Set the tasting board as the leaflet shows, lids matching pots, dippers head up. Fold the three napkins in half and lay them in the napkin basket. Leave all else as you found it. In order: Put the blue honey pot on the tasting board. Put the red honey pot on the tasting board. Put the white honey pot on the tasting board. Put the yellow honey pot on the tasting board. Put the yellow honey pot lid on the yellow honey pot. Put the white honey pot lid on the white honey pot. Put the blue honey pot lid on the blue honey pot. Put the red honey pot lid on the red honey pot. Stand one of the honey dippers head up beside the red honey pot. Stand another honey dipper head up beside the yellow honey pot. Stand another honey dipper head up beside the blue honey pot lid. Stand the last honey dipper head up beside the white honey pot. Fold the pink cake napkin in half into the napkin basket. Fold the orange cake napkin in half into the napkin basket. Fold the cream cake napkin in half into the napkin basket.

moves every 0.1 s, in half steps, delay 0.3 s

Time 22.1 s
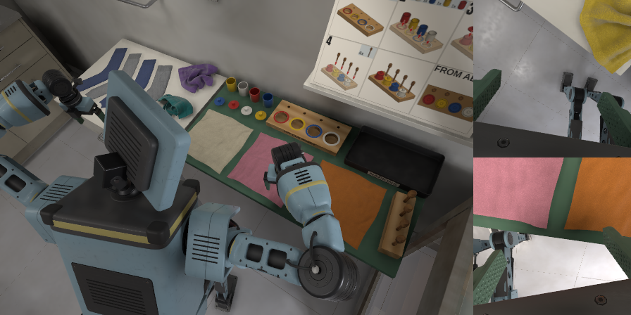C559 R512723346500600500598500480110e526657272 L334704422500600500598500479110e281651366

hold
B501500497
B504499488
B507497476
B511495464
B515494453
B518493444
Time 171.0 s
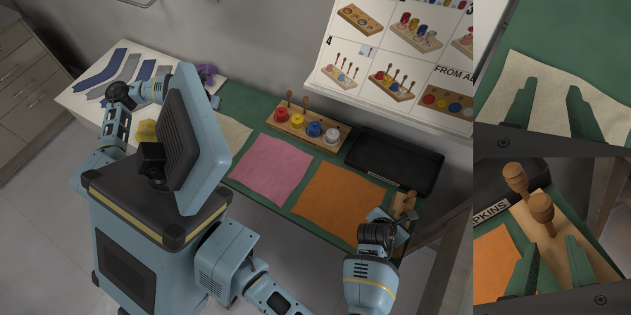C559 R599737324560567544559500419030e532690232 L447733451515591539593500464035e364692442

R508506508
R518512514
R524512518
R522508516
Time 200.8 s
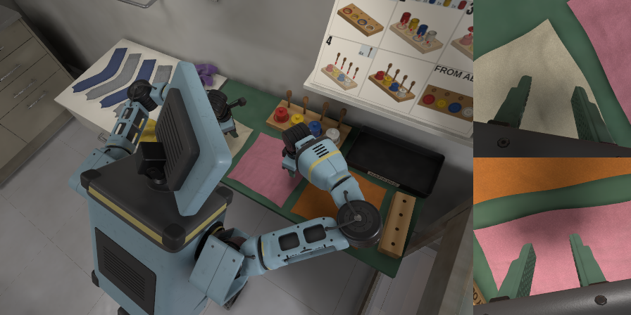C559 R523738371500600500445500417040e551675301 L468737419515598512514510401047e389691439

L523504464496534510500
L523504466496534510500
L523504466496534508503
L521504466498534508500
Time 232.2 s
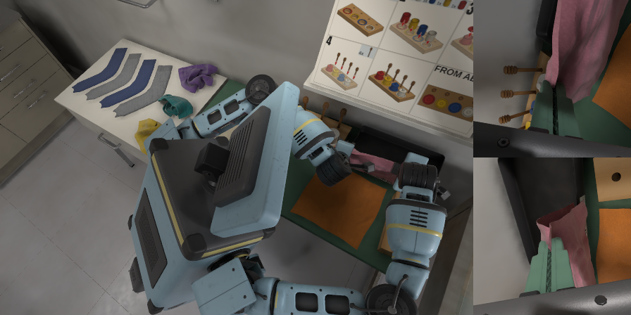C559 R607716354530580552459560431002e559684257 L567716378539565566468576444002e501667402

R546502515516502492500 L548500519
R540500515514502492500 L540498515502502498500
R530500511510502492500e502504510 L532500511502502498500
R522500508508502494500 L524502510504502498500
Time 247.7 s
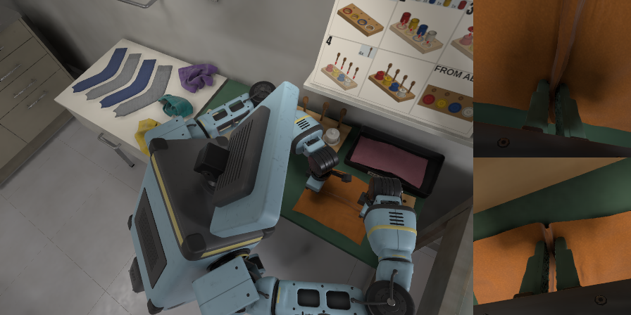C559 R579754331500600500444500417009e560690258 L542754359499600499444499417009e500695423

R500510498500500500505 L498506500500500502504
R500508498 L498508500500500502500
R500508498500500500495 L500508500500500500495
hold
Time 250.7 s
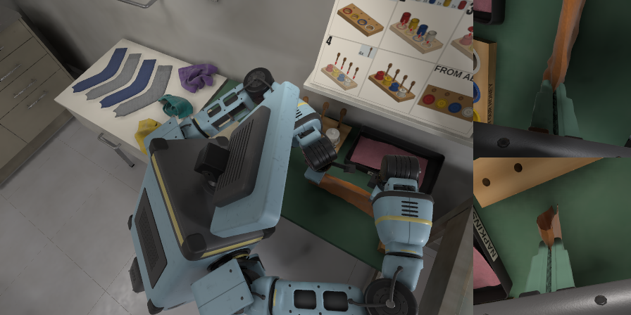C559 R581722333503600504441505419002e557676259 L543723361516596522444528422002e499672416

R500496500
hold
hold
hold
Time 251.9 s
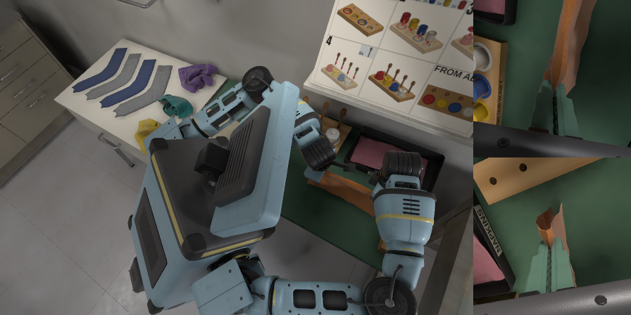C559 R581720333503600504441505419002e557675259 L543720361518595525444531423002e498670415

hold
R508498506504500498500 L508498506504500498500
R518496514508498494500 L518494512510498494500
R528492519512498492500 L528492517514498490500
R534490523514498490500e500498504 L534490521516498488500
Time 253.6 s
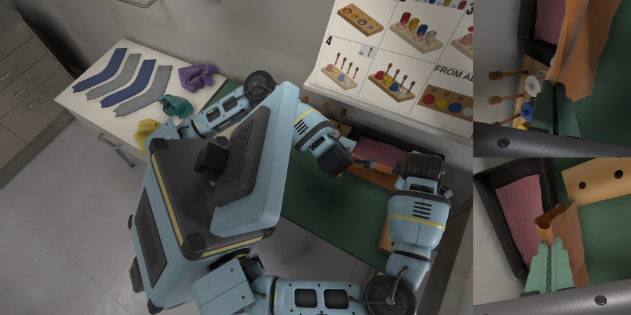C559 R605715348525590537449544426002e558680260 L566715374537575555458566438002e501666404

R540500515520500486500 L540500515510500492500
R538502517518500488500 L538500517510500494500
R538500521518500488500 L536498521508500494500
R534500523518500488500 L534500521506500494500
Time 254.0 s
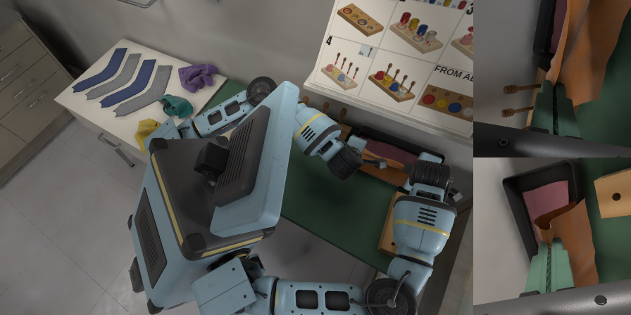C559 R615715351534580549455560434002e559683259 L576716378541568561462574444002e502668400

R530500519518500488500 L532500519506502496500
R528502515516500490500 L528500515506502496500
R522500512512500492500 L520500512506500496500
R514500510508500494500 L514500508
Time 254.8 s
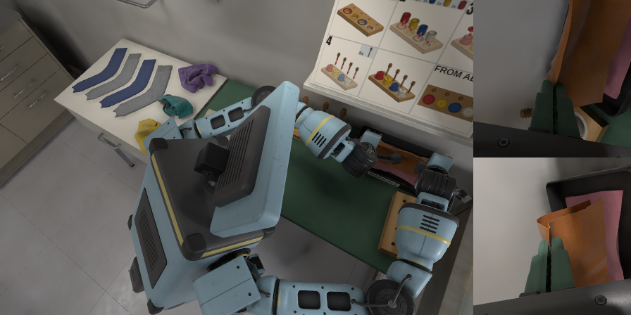C559 R626715358543564563464577447002e560690260 L587716384545560566466580450002e505672397

hold
hold
hold
hold
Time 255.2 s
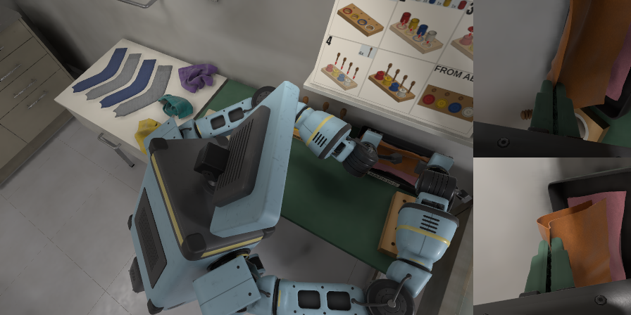C559 R626715358543564563464577447002e560690260 L588716384545560566466580450002e505672397

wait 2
R506502508502500500500 L506502510
R512504518504500498500 L512504518502500500500
R517508530504500496500 L519508528
R521510536506500496500 L523510534502500498500e500504504
R525508537508500496500 L525508537e500506506
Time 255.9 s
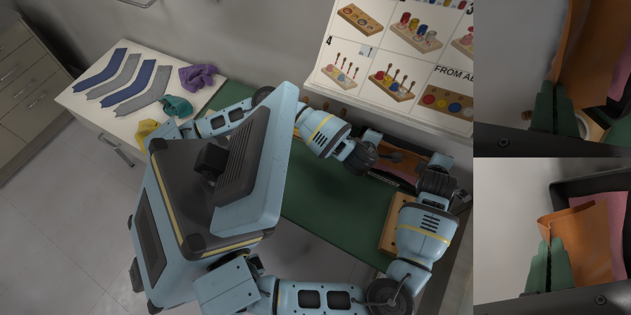C559 R627715359543563564464577448002e560691262 L589716386545560566466580450002e505673397

R525510535506500496500e501506542 L525508535
R523514536 L525514535
R523516534500500500500 L523516534
R523522534498500502500 L523520534498500500500
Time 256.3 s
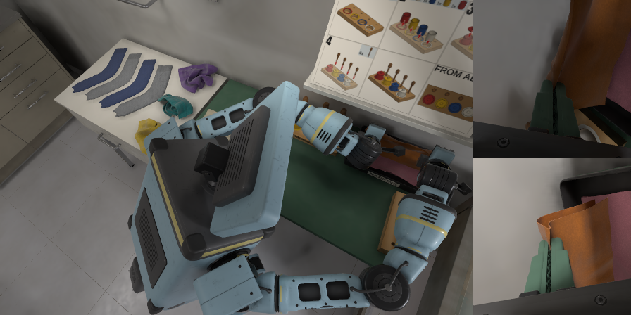C559 R632718367545560567467580451002e561693271 L594718393545559567467580451002e505675398

R523520534 L523520534498500502500
R521520532498500500500 L523520532498502502500
R517520528496500502500 L519520526496502502500
R502524504492500504500 L502524504492500504500
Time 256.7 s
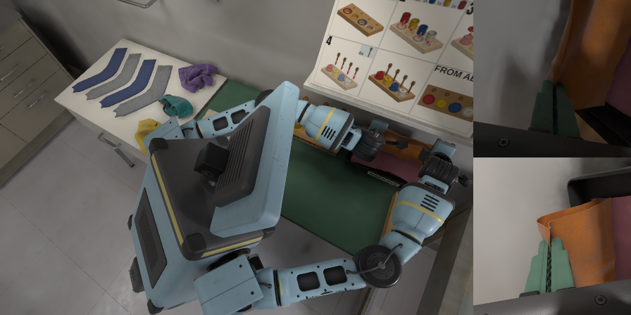C559 R637721374544560566466580450002e559696283 L599722401544560566466580450002e506679399

R486528480488500506500 L486528480490500506500
R481528464488502508500 L479528466488500508500
R479530466488500510500 L479530466486500510500
R479532470486500510500 L479534470486500510500
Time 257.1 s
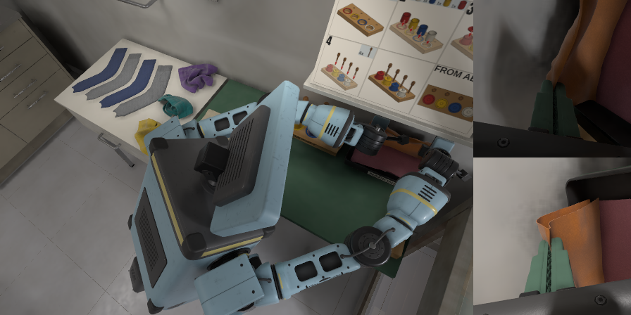C559 R638727376543565563464576446002e558697289 L600728402543565563464576446002e507683400

R479534470486500508500 L479536472486500508500
R479534470486500508500 L479534472486500508500
R481534470486500510500e502496484 L481534470486500510500e502506498
R481536472486500510500 L481536470486500510500
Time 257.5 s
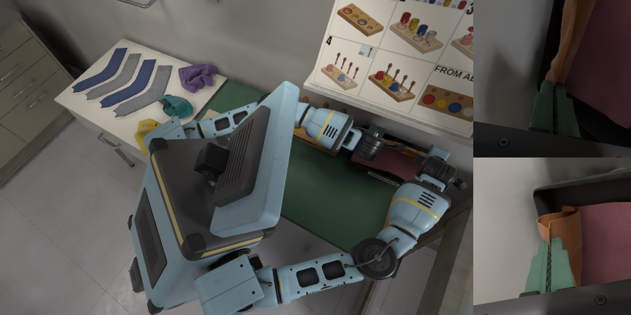C559 R634733369538573556459568439002e560697283 L595734395538574556459568439002e507685401

R483536472486500510500 L483536474486500510500
R484534478486500510500 L486536478486500510500
R486530482486500508500 L488532482488500508500
R490524486490500506500 L490524486490500506500
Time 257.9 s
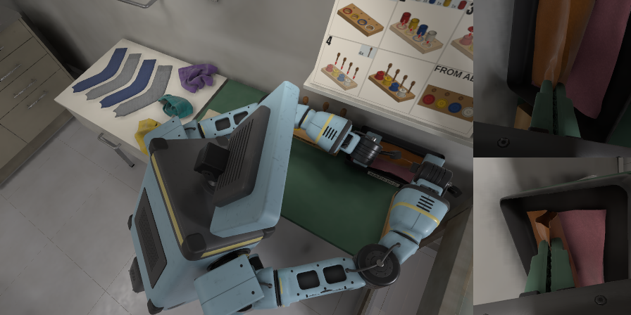C559 R630741363533581548454558433002e560697280 L591742389533582548454558433002e507687401

R494518490494500504500 L492516490492500504500
R496510494496500502500 L496510494
hold
R500500500
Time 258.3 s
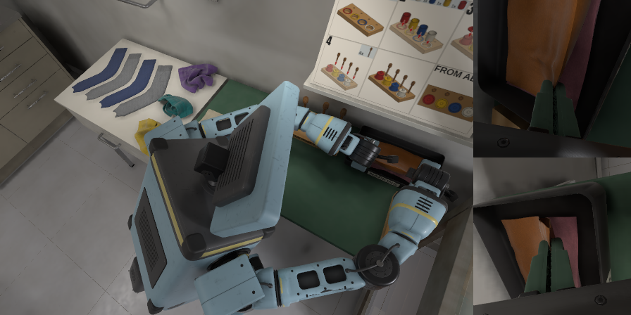C559 R627747360529586542452551429002e560698280 L589747386528586542452550428002e507690402

hold
R500500500500500500510 L500500500500500500510
hold
hold
hold
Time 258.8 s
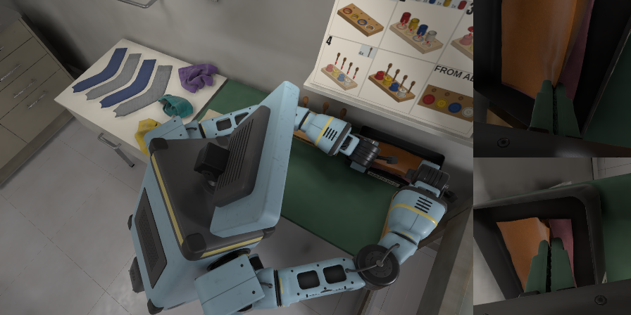C559 R627747359528586541451550428003e560699280 L589748386528587541451550428003e507690402

R500500500500500500512 L500500500500500500512
hold
hold
hold
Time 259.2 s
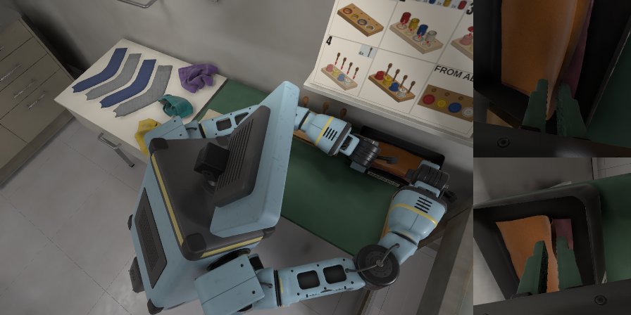C559 R627747359528587541452550428019e560699280 L589748386528587541451550428019e507690402

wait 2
R498492496 L496492496
R494482490 L494482490
R492470484 L490472484
R488466480500500500503 L486466478500500500503
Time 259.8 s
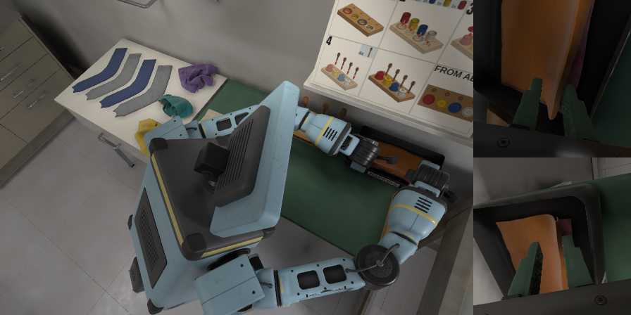C559 R627747359528587541452550428024e560698279 L588747385528587541451550428024e507690402

R486464478498500502500 L484464480
R484466478496500504500 L484466480500500502503
R482466480496500504500e500472480 L482466480e494472496
R482466480494500504500 L482466480498500500500
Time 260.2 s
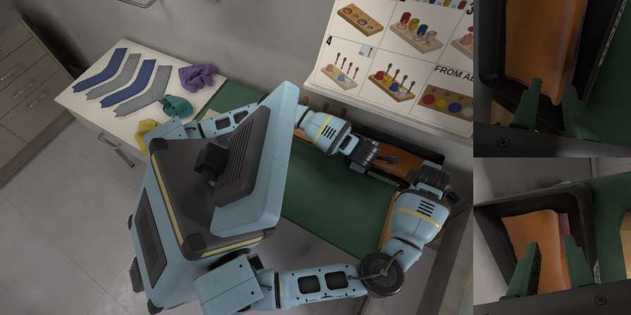C559 R624739355528587541451549428027e561695273 L585740381528587541451550428028e507686402

R482468482 L482470482
R486474486496500502503 L486474486
R490480488496500502500 L490480488500500502503
R492486492 L492486490
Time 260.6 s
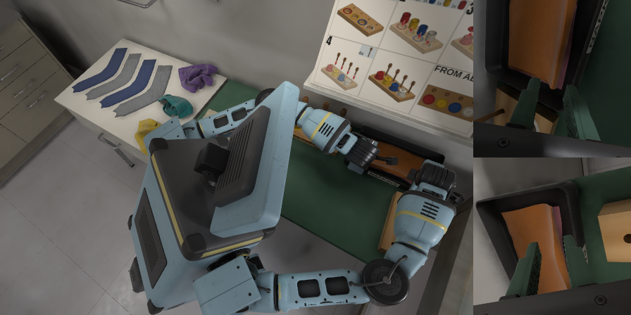C559 R620733351526589538450546426027e560690269 L582733377528587541451549428028e506680402

R496492496 L496492494
hold
hold
hold
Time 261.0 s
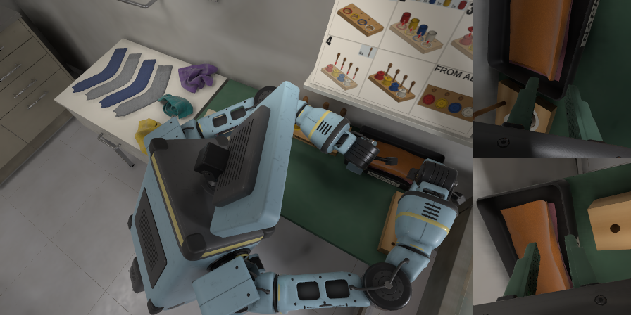C559 R619729349525590536450544426030e560688268 L580730375527587541451549428031e505679401

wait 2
R484500492496500504503 L486502494498500500500
R468502483492502506507 L470504487498502500506
R451502473488504508500 L452502479498502502500
R439504469484504510504 L441504475496504504506e489486526
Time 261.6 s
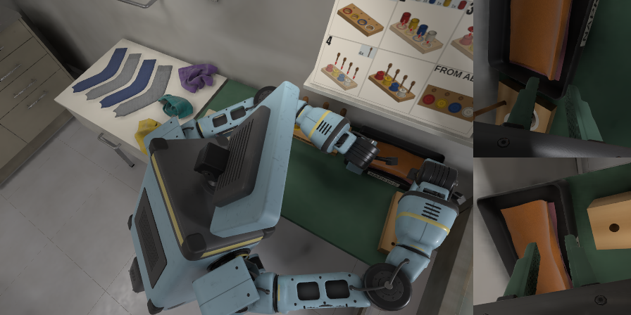C559 R617729349524590535449543425031e560688267 L579730375527587540451548428031e505678402

R433504467482504512500e494480476 L438504477494504504500
R431504471484506512504 L438504481494506504504
R430502477486508510500 L438504487492508506500
R428502483488510510505 L438504493490510508504
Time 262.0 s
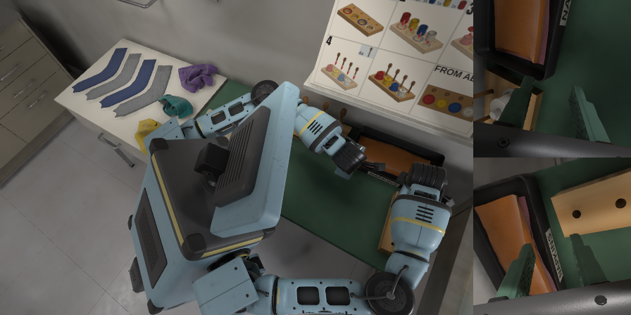C559 R605730343518595525445531423041e559685262 L567731370527589537448546428041e503676408

R428502485490510510500 L438504499490510510500
R428502485490510508500e496486488 L438504499490510510503
R432502485490510508500e496484492 L444504499490510510500
R442500487492510508504 L450502499492508508500
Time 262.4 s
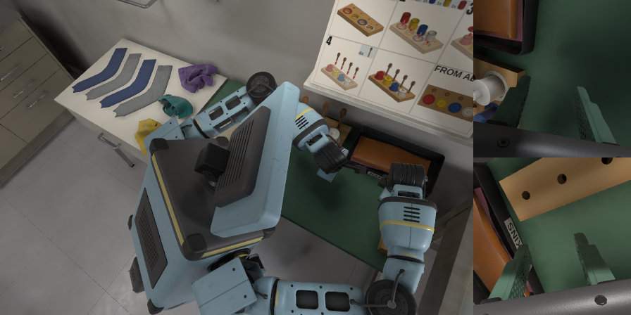C559 R590731338513598516437520425050e558683258 L554731368525592529441538429049e500676417

R456502491494506506500 L462502499494506506500
R468500493494504504500 L472502499496504504500
R482500496 L486500500
L496500500498500502503
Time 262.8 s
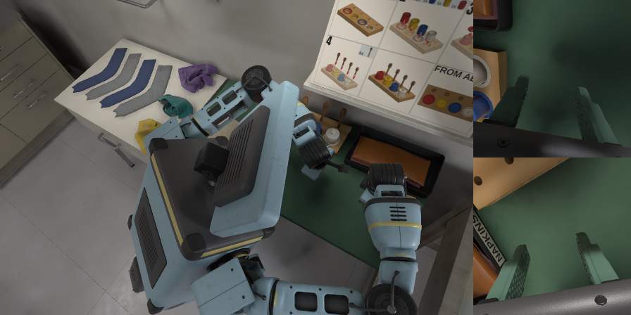C559 R577731336509599509432513428054e558680256 L543732368521595522435531431052e496676424

hold
hold
hold
hold
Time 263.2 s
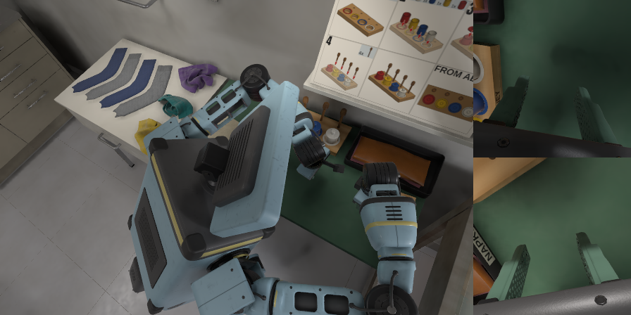C559 R575731335508599507431511428054e558680256 L541732368520596521434529431055e496677425

B498501502
B495505508
B489511516
L496498502 B483517524
R496498502500500500500 B478521532
B473525539
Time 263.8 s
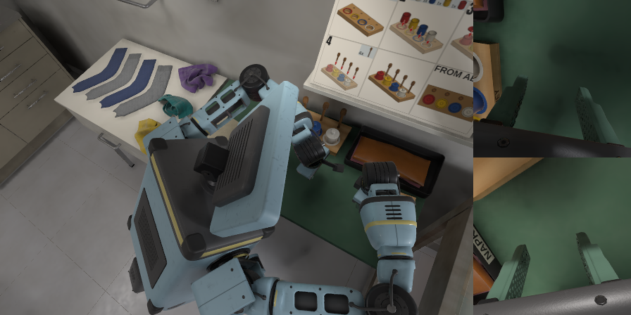C559 R573731338507599508432511427054e556680260 L539732370520596521435529430055e490677427

B469529545
B465532549
B463533552
B462534554
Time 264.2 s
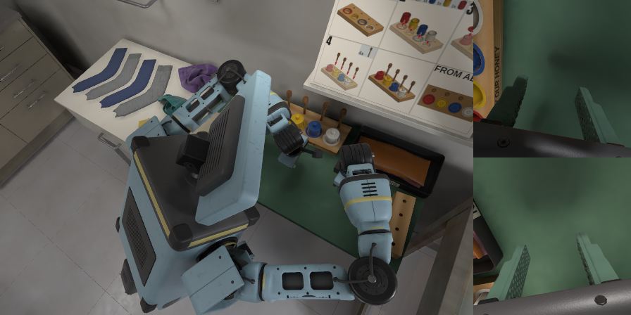C559 R557731356506599508440511421054e547680279 L520732385518596523442529424055e463677438

B462534554
R500500500 B463534553
B464533551
B467530547
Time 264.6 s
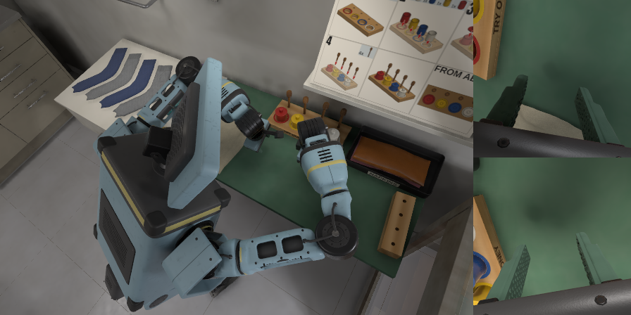C559 R528731382505599509453511412054e531680304 L487732404514596525455529416055e423677447

B471527543
B475523536
B480519529
B485514521
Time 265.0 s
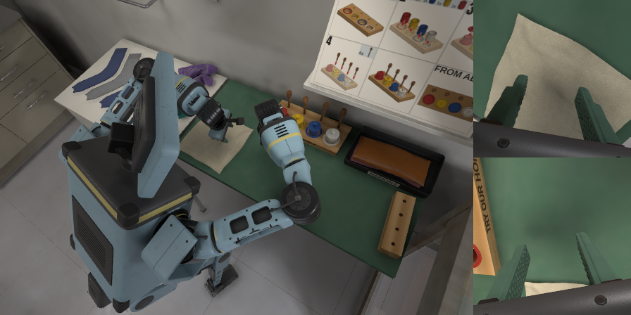C559 R498731401504599510467511406054e514680324 L454732417510596527468529410055e386677450

B491509513
hold
hold
hold
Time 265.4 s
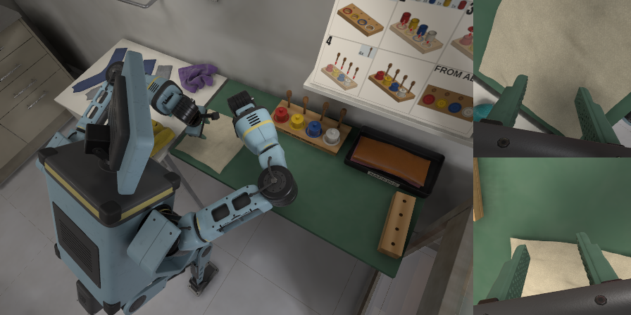C559 R481731410503599510474511404054e504680332 L436732422508596528475529408055e368677450

hold
hold
R492504500498504500500 L494504506496504502500
R484510500498510502500 L490510514492510504500
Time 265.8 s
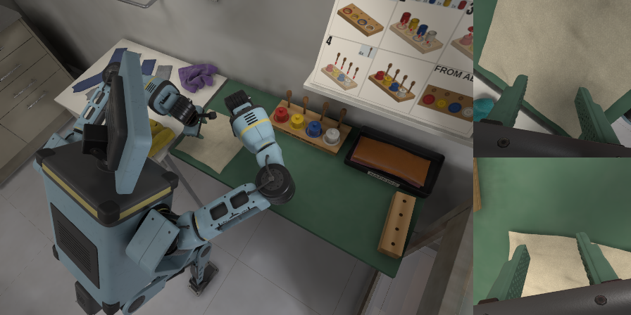C559 R481731410503599510474511404054e504680332 L435732422508596528476529407055e368677450

R474514501496514502500 L484514524488514504500
R466516501494518502500 L481518528484518506500
R464518501494520502500 L479518530484518508500
R464518499494520502500 L477520532484518508500
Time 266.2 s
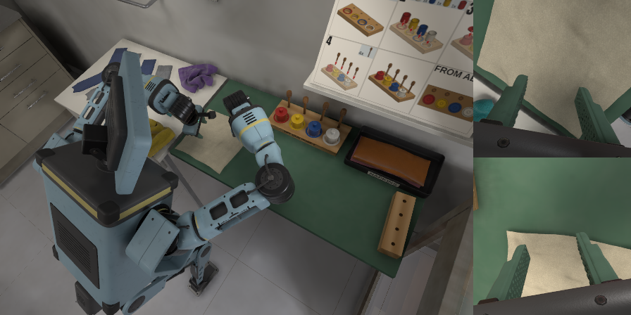C559 R478732410502600509470509405054e503681334 L434733424507597524471525408055e364679453

R464518499494518502500 L479518532484520508500
R464518501494518502500 L479518530482520508500
R468516501496518502500 L481516526484516506500
R474514501496516502500 L482514522488514506500
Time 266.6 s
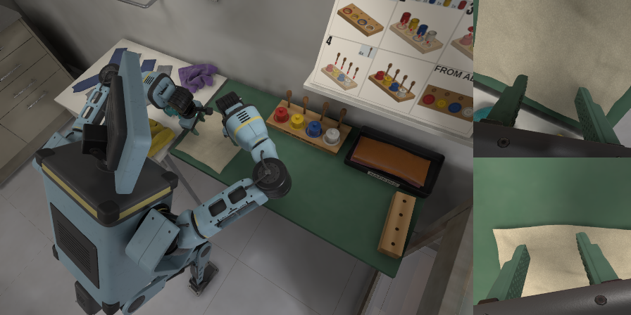C559 R470736410502600504456504410054e501681339 L429737431504599512457512410055e356685457

R480512500498512502500 L486510518490512504500
R484508500498508502500 L490508514492508502500
L494504508496504502500
hold
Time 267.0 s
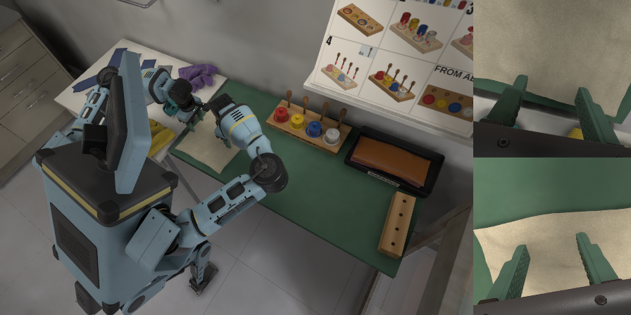C559 R464739410501600500446501416054e500682343 L425740436500600501446501416055e352689460

hold
hold
hold
R500510500 L500508500
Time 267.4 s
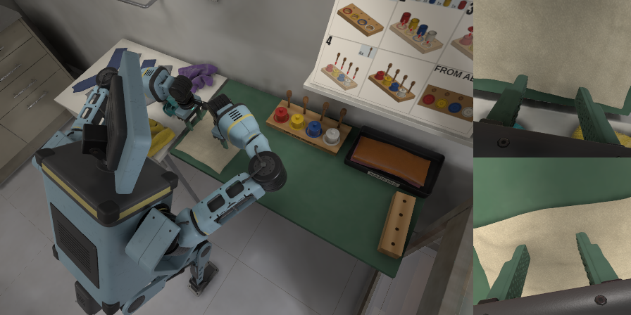C559 R463740410500600500444500417054e500682343 L424741438499600498444498417055e351689460

R500520498 L500518500
R500528498e500506500 L500528500e502508500
R500534500 L502534500e502506500
R500536500 L500536500e498514502
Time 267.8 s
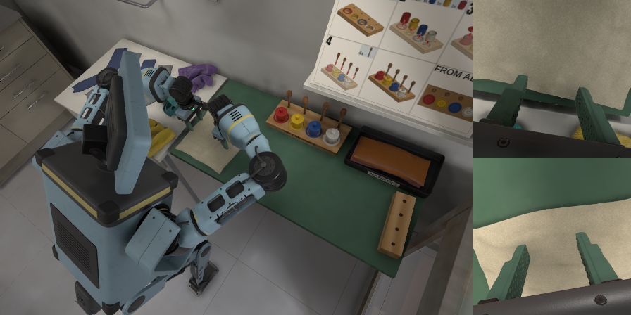C559 R462742410500600500444500417054e500684343 L424743438499600498444498417055e351690460

R500536498 L500534500
R502528498 L500528500
R500518500 L502516500
R500508500 L500508500
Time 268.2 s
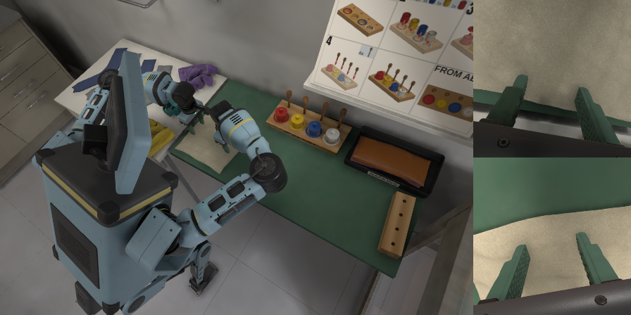C559 R463750410500600500444500417054e500686344 L424750438499600498444497417055e351693460

R500502500
hold
hold
R500502500 L500502500
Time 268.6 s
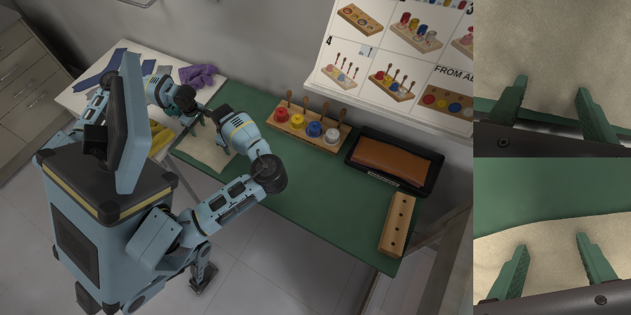C559 R463752410500600500444500417054e500688344 L424752438499600498444498417055e351694460

R500506500 L500506500
R500508500 L500508500
R500508500 L500508500
R500508500 L500506500
R500508500 L500506500
R500506500 L500508500
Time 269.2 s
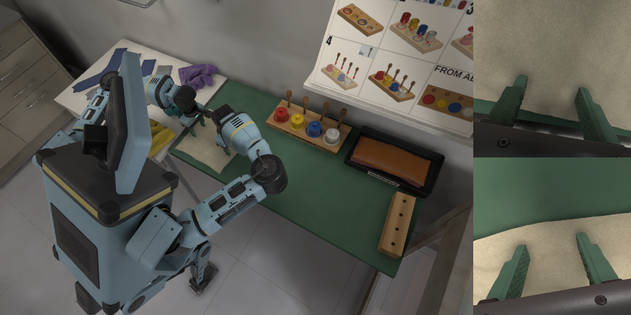C559 R463753410500600500444500417054e500688344 L424754438499600498444498417055e351695460

R500508500 L500510500
hold
hold
L500508500498500502497
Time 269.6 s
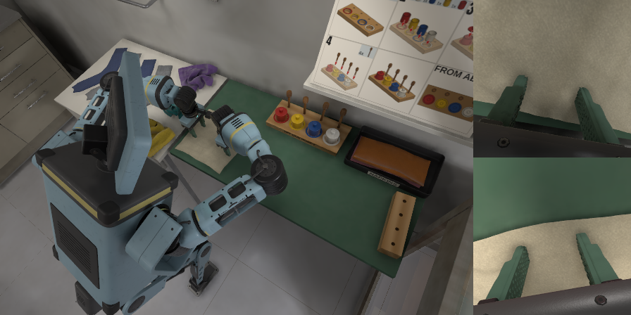C559 R463754410500600500444500417054e500689344 L424754438499600498444498417055e351696460

hold
hold
hold
hold
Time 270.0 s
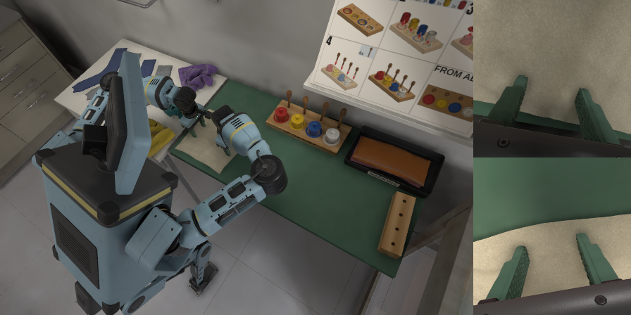C559 R463754410500600500444500417054e500689344 L424754438500600499444499417052e351696460

hold
L498508498500502500500
L498508498500502500503
L498508498500500500500
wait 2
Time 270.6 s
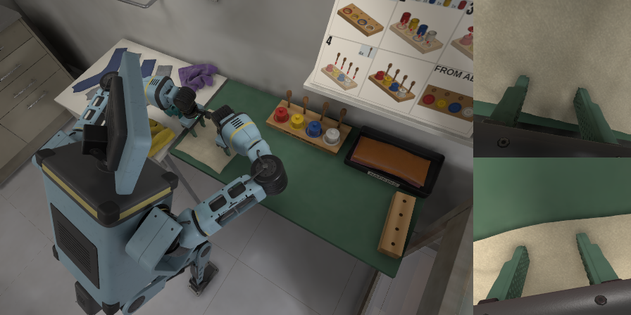C559 R463754410500600500444500417054e500689344 L424754438500600499444500417054e351695460

R500506500
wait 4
R500508500 L498508498498500502500
hold
R500508500500500500490 L498508498500502502490
R500508500500500500490 L498510498500502502490
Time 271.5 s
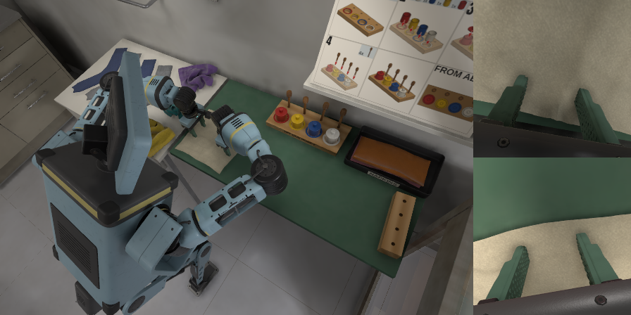C559 R463754410500600500444500417054e500689344 L424754438500600499444500417055e351696460

hold
L500508500
R502506500500500500495 L500508500498500500493
hold
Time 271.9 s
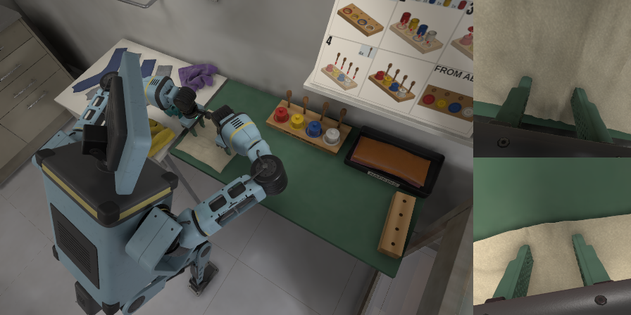C559 R462754410500600500444500417045e500689344 L424754438500600499444499417046e351696460

R502508500
L498508498500500502500
R502508500500500500492 L498508498500500502494
hold
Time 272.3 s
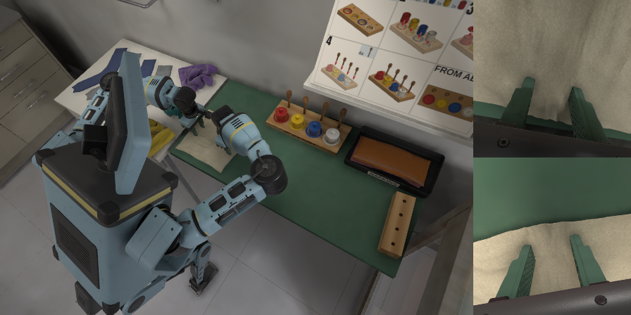C559 R462754410500600500444500417040e500689344 L424754438500600499444499417039e351696460

hold
hold
R502506502500500500494 L500508500500500500493
hold
R502508500
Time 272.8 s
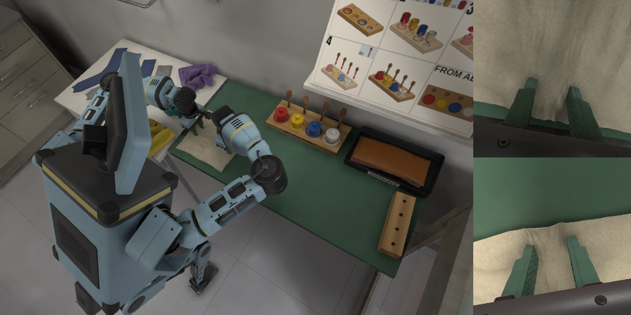C559 R462754409500600500444500417033e500689344 L424754437500600499444499417034e351696460

L500508502
R502508500498500500493 L500508502500500502494
hold
R502508500500500500500
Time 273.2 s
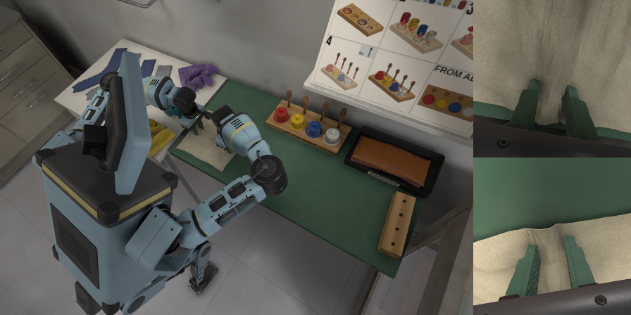C559 R462754409500600500444500417027e500689344 L424754437500600499444499417027e351696460

hold
R502508500500500500494 L500508500498500500493
hold
hold
